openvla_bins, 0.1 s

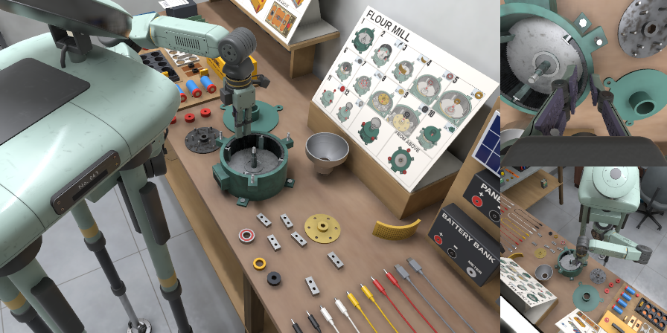R -27 -106 1121, 1 70 72, -47 -63 62, 18. Base. Camera 1651, 0 -70 -71

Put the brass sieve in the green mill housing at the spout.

132 127 122 128 133 133 50 128 128 128
